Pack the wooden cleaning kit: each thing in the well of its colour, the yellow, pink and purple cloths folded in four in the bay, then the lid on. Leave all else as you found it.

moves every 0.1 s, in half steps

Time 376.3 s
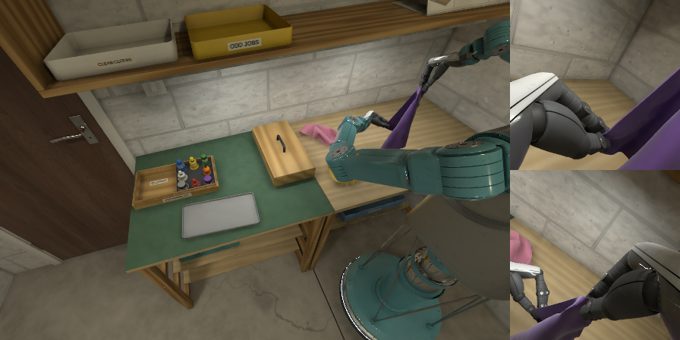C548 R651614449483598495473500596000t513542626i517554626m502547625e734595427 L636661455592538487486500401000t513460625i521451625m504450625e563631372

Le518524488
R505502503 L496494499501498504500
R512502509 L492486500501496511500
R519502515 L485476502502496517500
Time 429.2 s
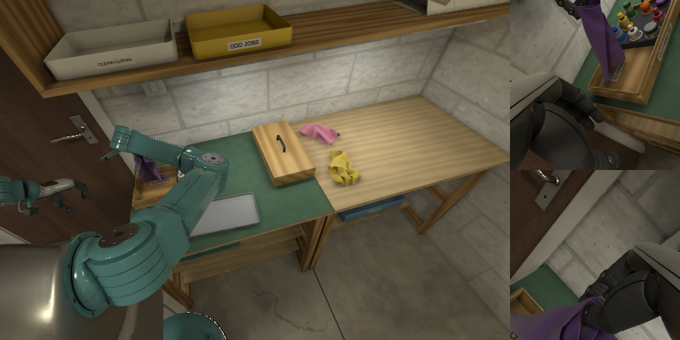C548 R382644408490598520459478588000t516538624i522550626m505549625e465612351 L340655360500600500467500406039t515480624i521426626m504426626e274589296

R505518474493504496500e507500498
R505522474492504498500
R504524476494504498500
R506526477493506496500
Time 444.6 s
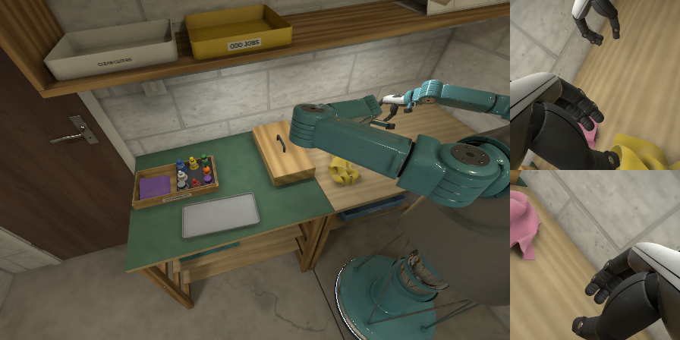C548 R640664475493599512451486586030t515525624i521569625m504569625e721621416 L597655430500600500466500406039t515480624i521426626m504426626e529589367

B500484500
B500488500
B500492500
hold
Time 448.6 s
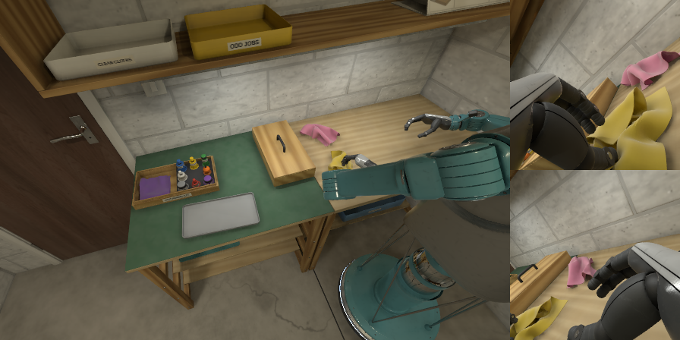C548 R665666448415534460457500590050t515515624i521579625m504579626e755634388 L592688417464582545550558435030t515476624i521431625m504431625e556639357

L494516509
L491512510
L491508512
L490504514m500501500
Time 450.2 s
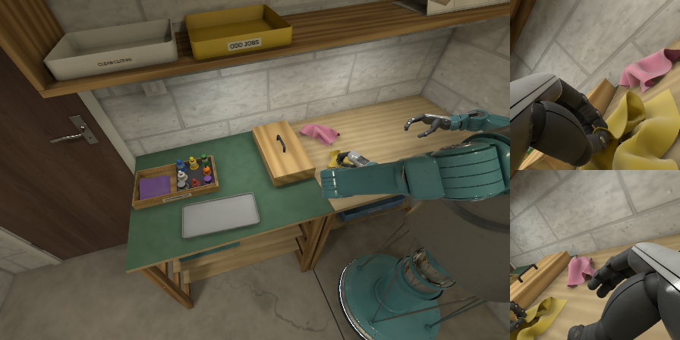C548 R665666448415534460457500590050t515515624i521579625m504579626e755635388 L587689425465582545550558435000t515455620i521443623m504443623e555638358

Lt501499500i500504499m500500501
Lt501502501i500502500m500499501
Lt501503502i500501500m500499501
Lt500505502i500500501
Li500499501m500499501
Lt500504501
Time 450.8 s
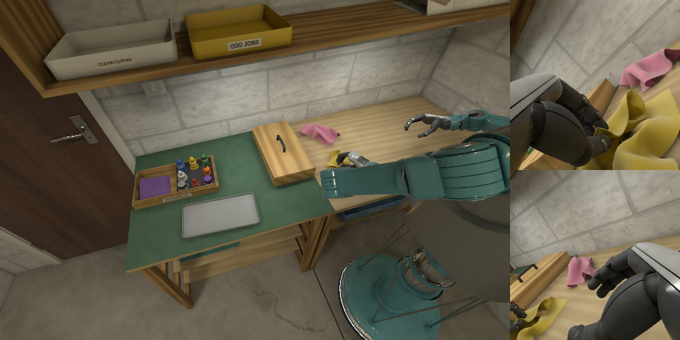C548 R665666448415534460457500590050t515515624i521579625m504579626e755635388 L587689424465582545550558435003t515461623i521443625m504442624e555638358

Lt500507502i500496501m500497501
hold
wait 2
Lt500501500
Lt500494500i500505500m500504500
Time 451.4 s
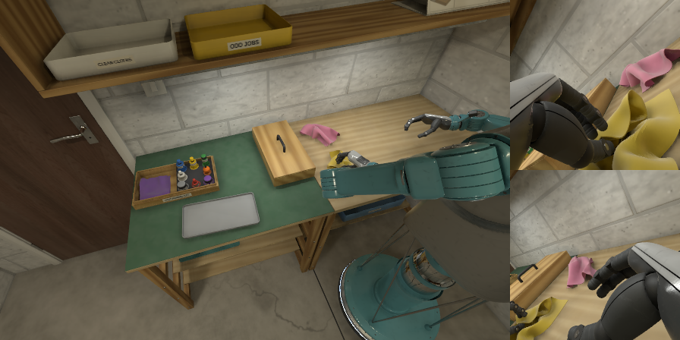C548 R665666448415534460457500590050t515515624i521579625m504579626e755635388 L587689424465582545550558435013t515467625i521439626m504439625e555638358

L502500501499500498500i500506500m500505500
L502500499t500494500i500506500m500505500
Lt500494500i500507500m500505500
Lt500495500i500506500m500505500
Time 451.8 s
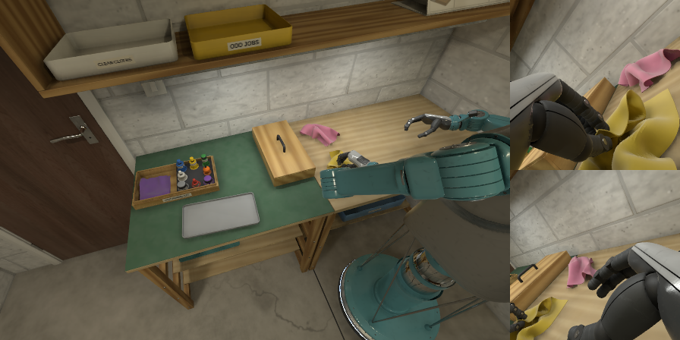C548 R665666448415534460457500590050t515515624i521579625m504579626e755635388 L588689424465582545551557435001t515461625i521446626m504445625e555638358

Lt500494500i500507499m500505500
Lt500493499i500507498m500505500
Lt500493499m500506500
Lt501490496i499508497m500503498
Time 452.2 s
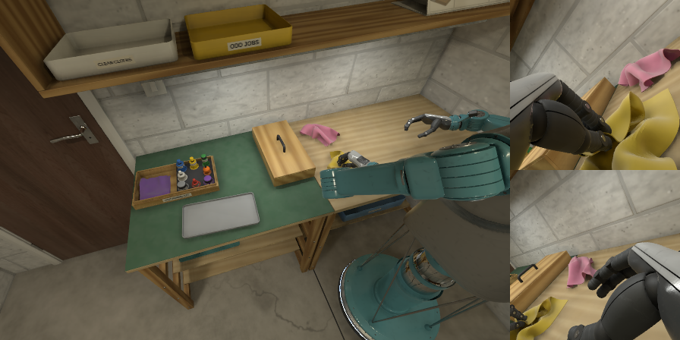C548 R665666448415534460457500590050t515515624i521579625m504579626e755635388 L588689424465582545551557435000t515460626i522448626m504449626e555638358

Lt502480493i498514495m501505497
Lt503470488i497520491m501510494
L499498502500502500500t503470488
L501492502499502498500i496519491
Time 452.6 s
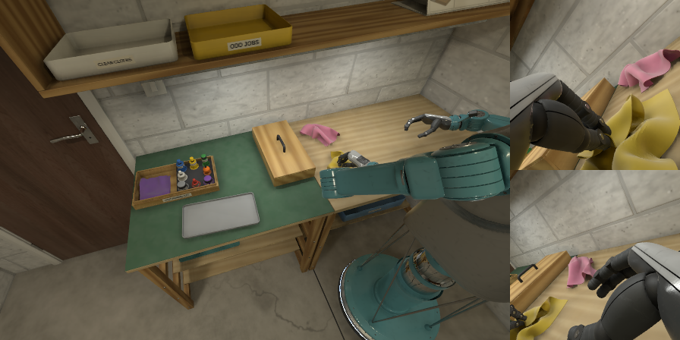C548 R665666448415534460457500590050t515515624i521579625m504579626e755635388 L588688424466582545550557435000t514458625i521449626m503450626e555637358

L501488502497502495500t504471488
L503484503497504495500e488486507
L503480505497504495500
L502476507494506492500
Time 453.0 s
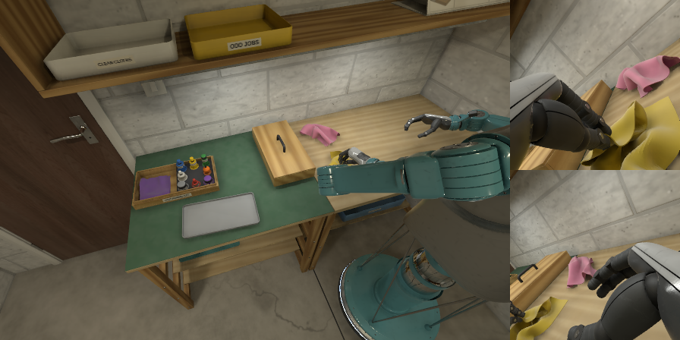C548 R665666448415534460457500590050t515515624i521579625m504579626e755635388 L588685425471585544551553432000t514458625i522449626m503450626e552635359

L504470507494506490500
L506466508495508488500
L508464508493508488500
L510460509493508486500
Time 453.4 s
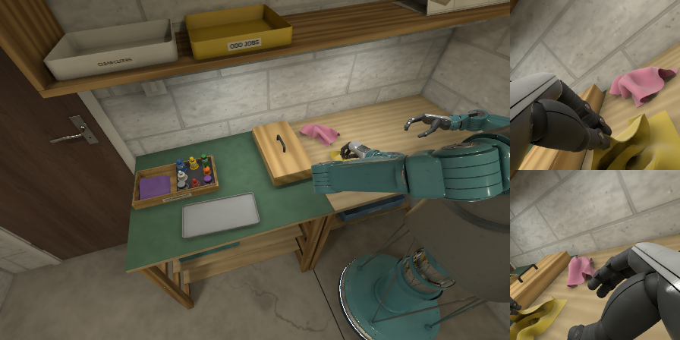C548 R665666448415534460457500590050t515515624i521579625m504579626e755635388 L590677427481589541551545427000t514458625i522449626m503450626e548631359

L512456509494510484500e476472504
L514456510494512482500e476468504
L513454512494512482500
L515452512495512480500
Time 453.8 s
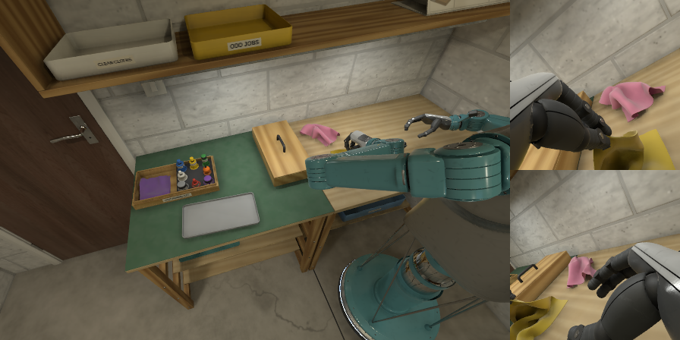C548 R665666448415534460457500590050t515515624i521579625m504579626e755634388 L594668429496592538550535421000t514458625i522450626m503450626e543625359

L520450511497514479500
L520448511498514477500
L522448512496514476500
L522448512496514476500e479468501
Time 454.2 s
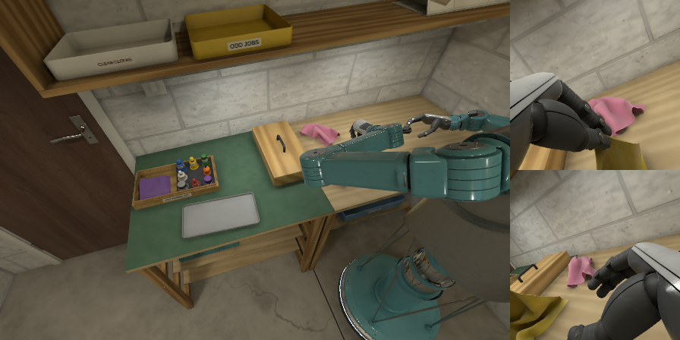C548 R665666448415534460457500590050t515515624i521579625m504579626e755634388 L599657432516592536547525415000t514458625i522450626m503450626e538619359

L522448512498514475500e481468501
L522448512498514475500
L522448512498514477500
R500500500 L522448510497512479500
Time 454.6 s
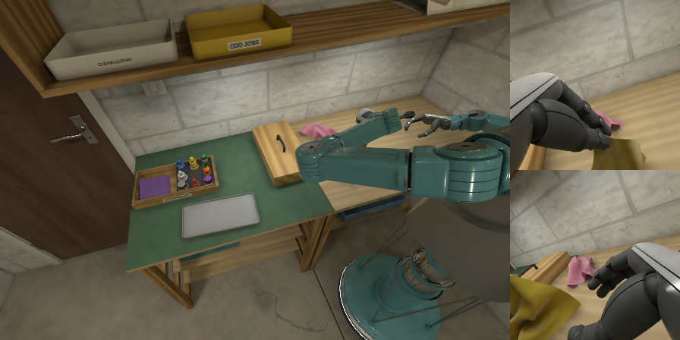C548 R665666448415534460457500590050t515515624i521579625m504579626e755635388 L605645434536588532541516410000t514458625i522450626m503450626e535613359

L524450511497512479500
L524452513498512477500
L522452512499510479500
L522452510499508479500e498480508
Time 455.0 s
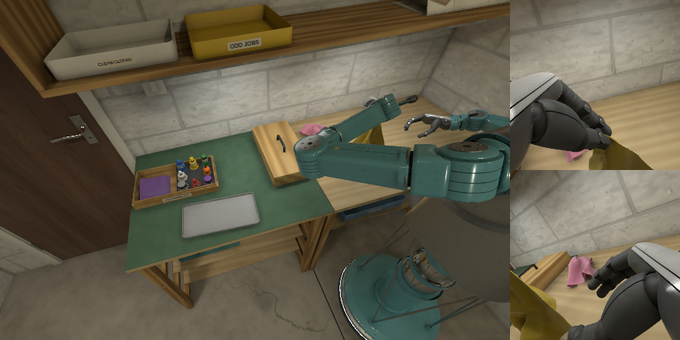C548 R665666448415534460457500590050t515515624i521579625m504579626e755635388 L610634436551581527536509407000t514457625i522450626m503450626e534610360

L524452511499508479500e499480510
L524454511501508482500e501484511
L524456511501506482500
L522456510501506482500
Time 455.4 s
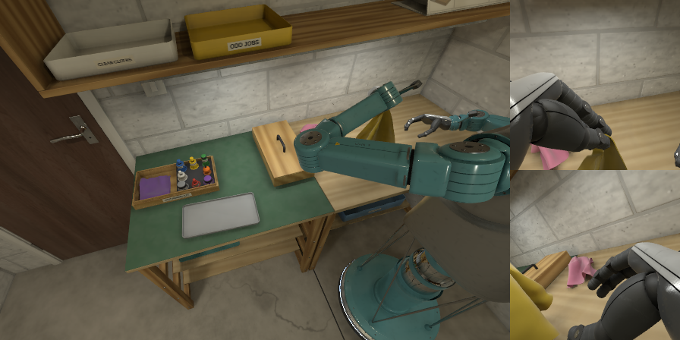C548 R665666448415534460457500590050t515515624i521579625m504579626e755635388 L616624438564573524532504405000t514457625i522450626m503450626e534606362

L520460510500506484500
L518466509500506485500
L517472507499504489500
L513476506500502492500
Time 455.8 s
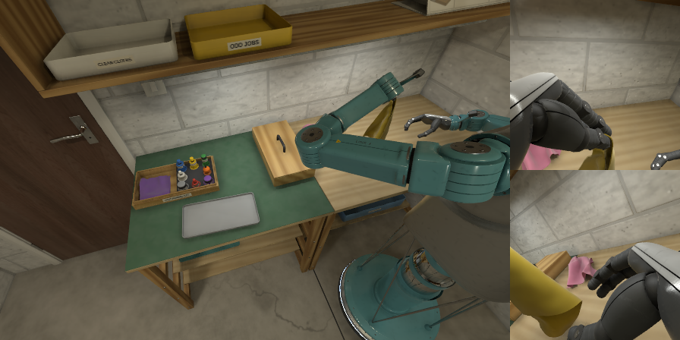C548 R665666448415534460457500590050t515515624i521579625m504579626e755635388 L620617440571567522528501404000t513457625i522450626m503450626e535605364

L509482505500502492500
L506488502
L502494501m502510495
L502498501
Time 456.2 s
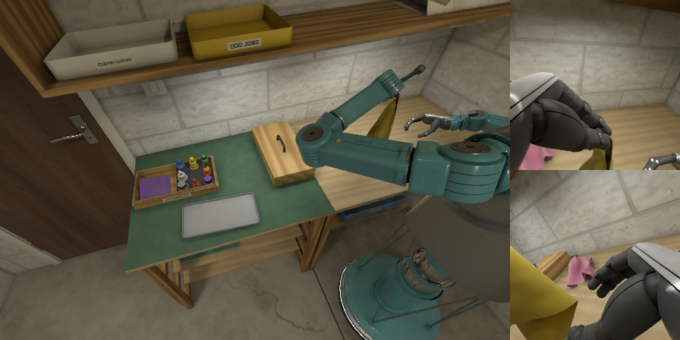C548 R665666448415534460457500590050t515515624i521579625m504579626e755635388 L621614440573565521528500404000t514457625i522450626m503450626e536605365

hold
hold
hold
hold
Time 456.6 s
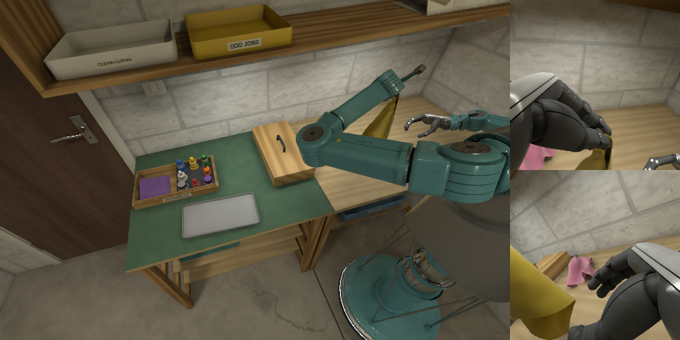C548 R665666448415534460457500590050t515515624i521579625m504579626e755635388 L621614441573565521528500404000t514457625i522450626m503450626e536605365

hold
hold
hold
hold
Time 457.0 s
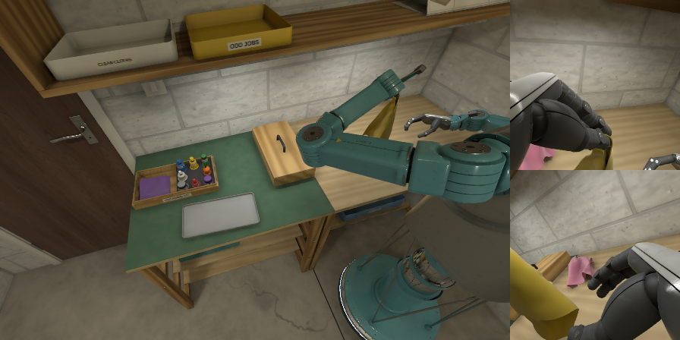C548 R665666448415534460457500590050t515515624i521579625m504579626e755635388 L621614441573565521528500404000t514457625i522450626m503450626e536605365

hold
hold
hold
hold
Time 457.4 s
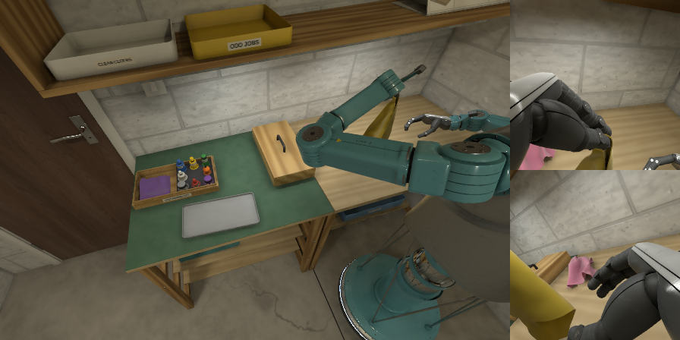C548 R665666448415534460457500590050t515515624i521579625m504579626e755635388 L621615441573565521528500404000t514457625i522450626m503450626e536605365

hold
hold
hold
hold
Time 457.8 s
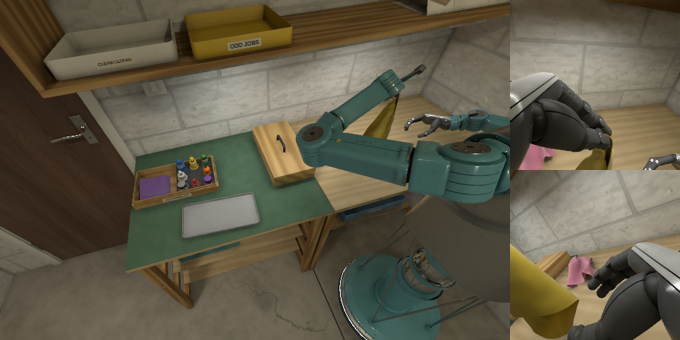C548 R665666448415534460457500590050t515515624i521579625m504579626e755635388 L621615441573565521528500404000t514457625i522450626m503450626e536605365

hold
hold
hold
hold
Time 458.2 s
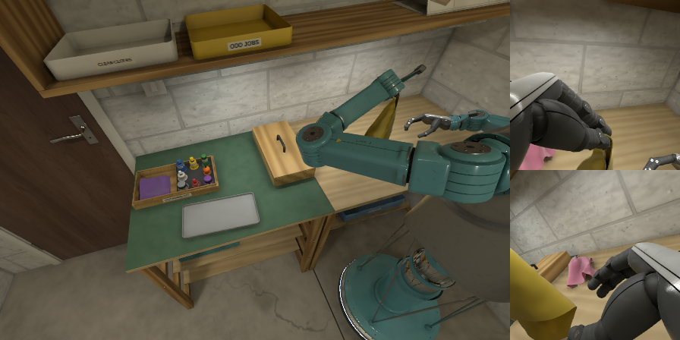C548 R665666448415534460457500590050t515515624i521579625m504579626e755635388 L621614441573565521528500404000t514457625i522450626m503450626e536605365

hold
hold
hold
hold
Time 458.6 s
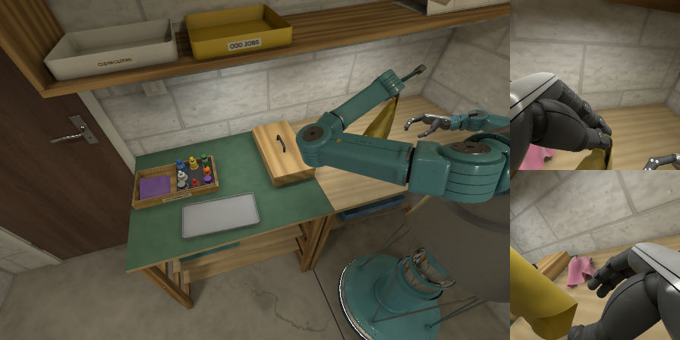C548 R665666448415534460457500590050t515515624i521579625m504579626e755635388 L621614441573565521528500404000t514457625i522450626m503450626e536605365

hold
hold
hold
hold
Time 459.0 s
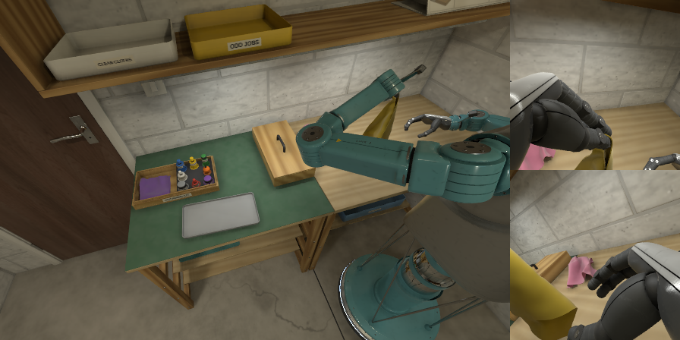C548 R665666448415534460457500590050t515515624i521579625m504579626e755635388 L621614441573565521528500404000t514457625i522450626m503450626e536605365

hold
hold
hold
hold
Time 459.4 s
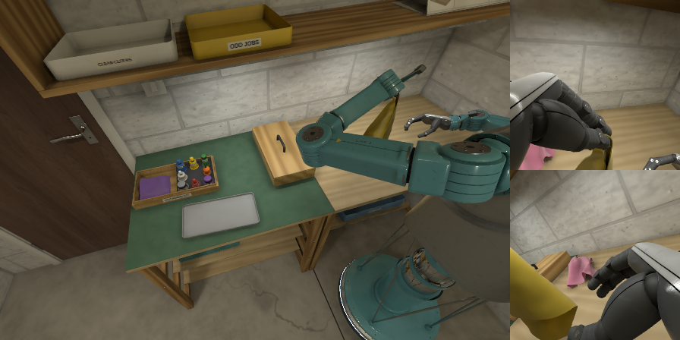C548 R665666448415534460457500590050t515515624i521579625m504579626e755635388 L621614441573565521528500404000t514457625i522450626m503450626e536605365

hold
hold
hold
hold
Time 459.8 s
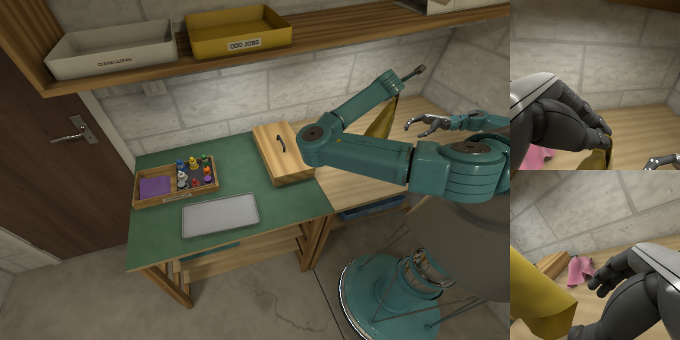C548 R665666448415534460457500590050t515515624i521579625m504579626e755635388 L621614441573565521528500404000t514457625i522450626m503450626e536605365

hold
hold
hold
hold
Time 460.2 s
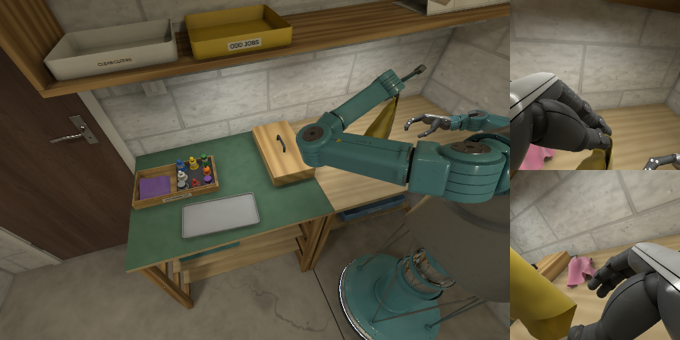C548 R665666448415534460457500590050t515515624i521579625m504579626e755635388 L621614441573565521528500404000t514457625i522450626m503450626e536605365

hold
hold
hold
hold
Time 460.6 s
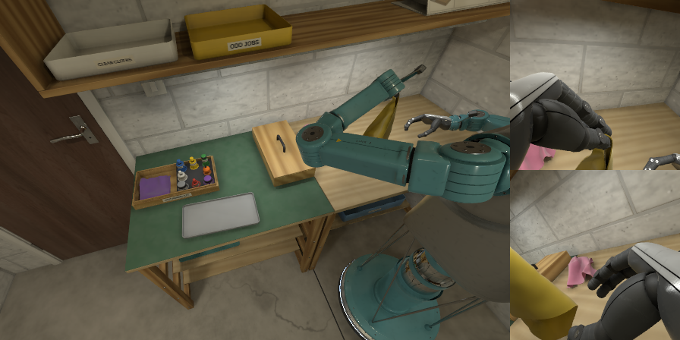C548 R665666448415534460457500590050t515515624i521579625m504579626e755635388 L621614441573565521528500404000t514457625i522450626m503450626e536605365

hold
hold
hold
hold
Rt500503500i500497500m500497500 L500498500500502500500
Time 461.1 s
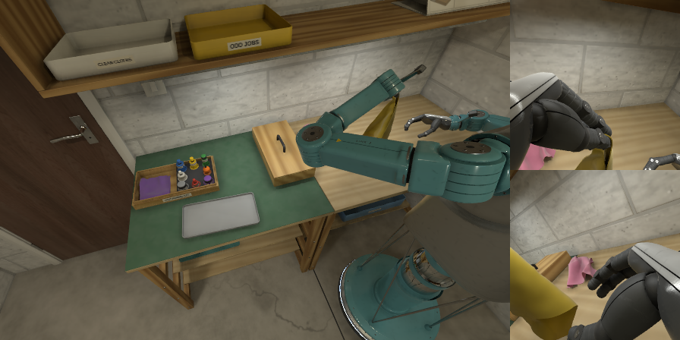C548 R665666448415534460457500590050t515515624i521579625m504579626e755635388 L622614440573565521528500404000t514457625i522450626m503450626e536605365

R500500500500498500500t500506500m500498500 L501498498500504500500
R498500499498496499500t500502500i500498500m500498500 L502498499501508502500
R498500501498496499500m500499500 L503498497503512505500
R498498501499496502500t500499500 L503496495502516507500
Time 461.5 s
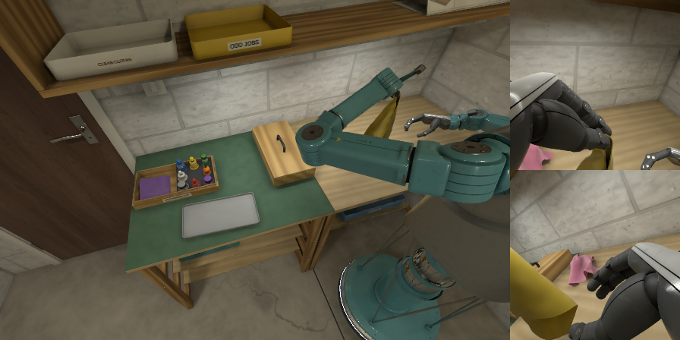C548 R664666448416534457455500589044t515518624i521576625m504577626e754635389 L622614440573566517521502402000t514457625i522450626m503450626e535604365

R498498501499494502500 L506496491502520509500
R496498501499492502500 L509496490501524511500
R496498501499492502500 L509494490503528511500
R496498501498490501500 L511492489503530511500
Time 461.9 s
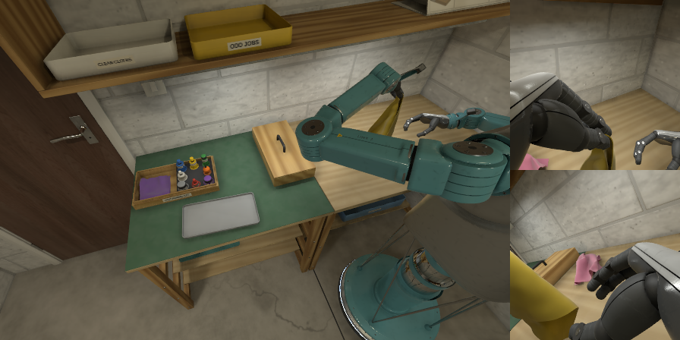C548 R664665448418532452450500586044t515517624i521576625m504577626e752635390 L624613437569572505502505400000t513457625i522450626m503450626e535600366

R496498501498490501500 L512492487503532513500e503474511
R495498503499490502500 L511492489503532513500e507474514
R495498503499490502500 L511492489505532514500
R495498503500490500500 L512494487505534514500
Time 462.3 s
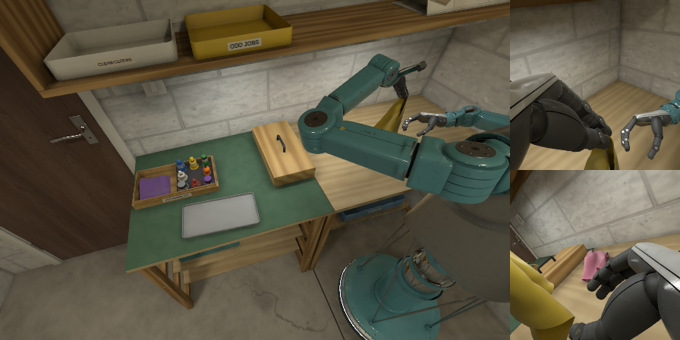C548 R663665448422531446443500582044t515517624i521576625m504577626e749635393 L626612434561578491477506403000t513457625i522450626m503450626e536595369

R496498501498490499500 L512494487505534514500
R494498500498490501500 L512492487502532515500
R494496500499490502500 L514492485502532515500
R495496503499490502500 L514494487505534514500
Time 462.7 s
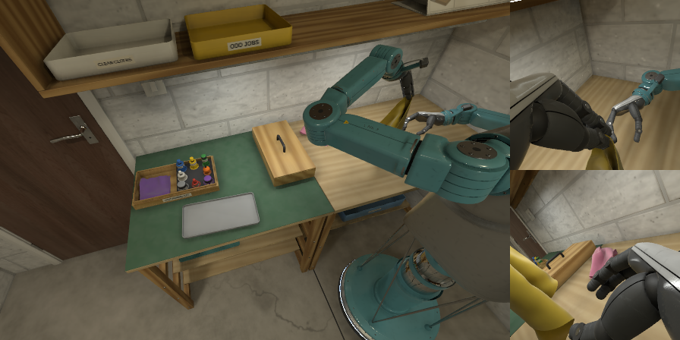C548 R662664448426530440437500578044t515517624i521576625m504577626e746635397 L628611430549585479453505412000t513457625i522450626m503449626e540593373

R494498500498490501500 L514496487505534514500
R494498500498490501500 L514494487505532512500
R494498500499490502500 L514494487505532512500
R494496500499490502500 L512496485506534510500
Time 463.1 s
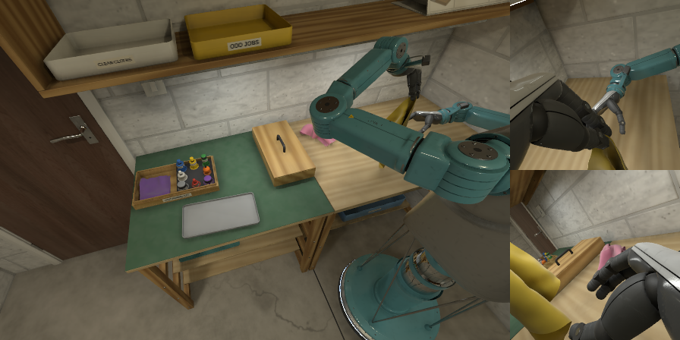C548 R660663448430528434431500573044t515517624i521576625m504577626e742635400 L631610427535590472433503426000t513456625i522450625m503449626e545591378

R494498500498490501500 L512496485508534508500
R494498500498490501500 L514496487509534506500
R492496500499492502500 L514496487509534505500
R494496500500492500500 L512498487509534505500e517492513
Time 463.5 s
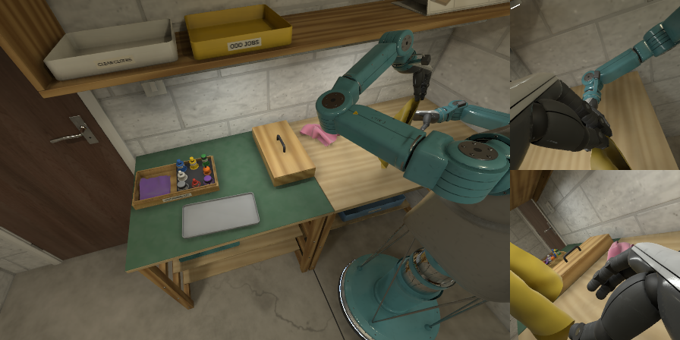C548 R659663448434526429427500568044t515517624i521576625m504577626e738635403 L633609424523593470416504446000t513456625i522450625m503449626e550591382

R494498500498492499500 L512498485512532503500
R492498500498490501500 L512496485512532503500
R492498500499490502500 L514498485510534503500
R492498500499492502500 L514498487510534501500
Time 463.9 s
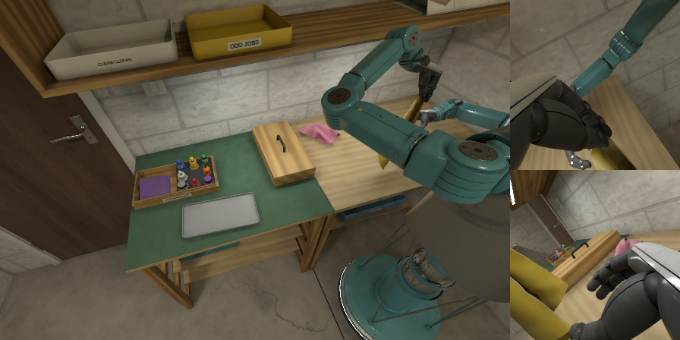C548 R658662447439525424422500563044t515517624i521576625m504577626e734634406 L636609421514595474405505469000t513456625i522451625m503449627e554590385

R494496500498492499500 L514498487512534501500
R492496498498490499500 L512498485512534503500
R492496498499490502500 L512498485512534503500
R492498500499492502500 L512498485510534501500
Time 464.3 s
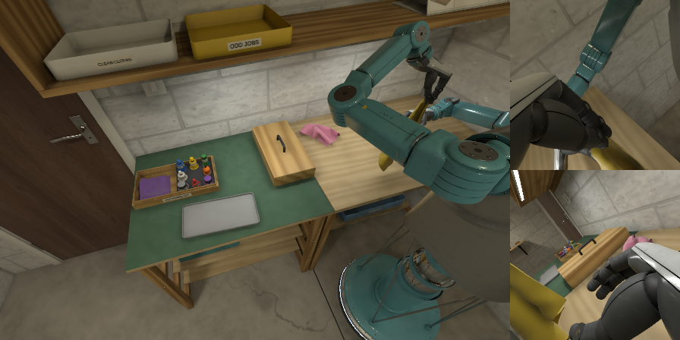C548 R656661447444524420418500557044t515517624i521576625m504577626e729633408 L638608418507598480400506494000t512456625i522451625m503449627e559590388

R492498500498492501500 L512498485510534501500
R492498498498492501500 L512500485512534503500
R492496498498492501500 L512500487512532503500
R492496500500492500500 L512498487510530503500
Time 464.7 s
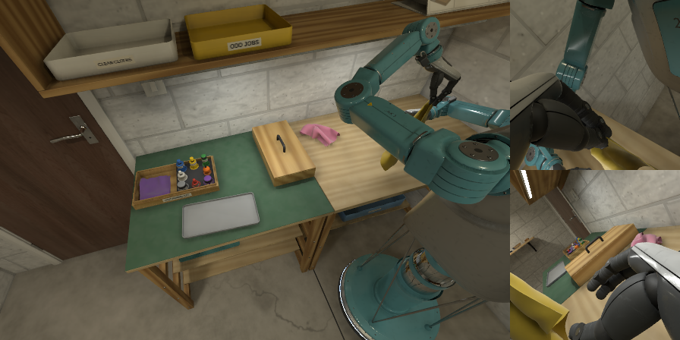C548 R655661446449522417415501552044t515517624i521576625m504577626e725632411 L641608416501599487402504519000t512456625i522451625m503448627e564589391

R492498500500492500500 L512498487510528503500
R494498500500492500500 L509498488508526502500e517488507
R496498499498494499500 L506498491506522502500
R496498499499496502500 L506500493506516502500
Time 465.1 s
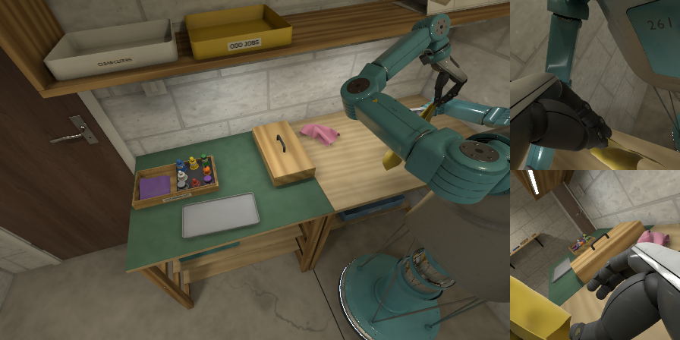C548 R654660446453521414412501548044t515517624i521576625m504577626e720630413 L642608414498600492407501537000t512455625i522451625m503448627e568587392

R496500499 L503500495504512501500
R498500499500498500500 L501500496502508501500
L502500499502504499500
hold
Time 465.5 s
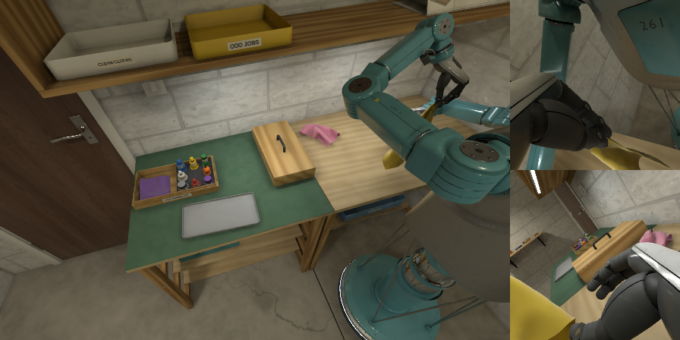C548 R653660446454521414412500547044t515517624i521576625m504577626e719630414 L643608413497600495409500542000t512455625i522451625m503448627e569587393

L500500500
hold
hold
hold
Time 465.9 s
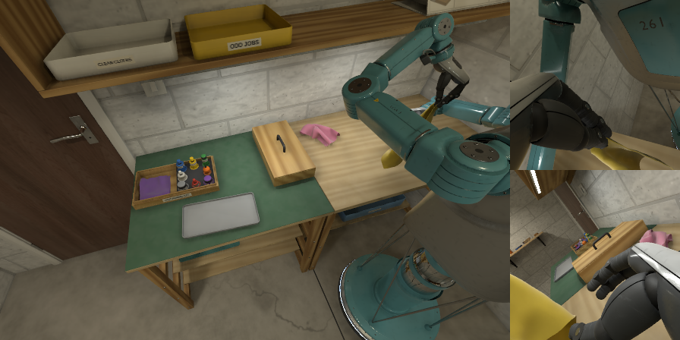C548 R653660446454521414412500547044t515517624i521576625m504577626e719630414 L643608413498600495409500541000t512455625i522451625m503448627e569587393

hold
hold
hold
hold
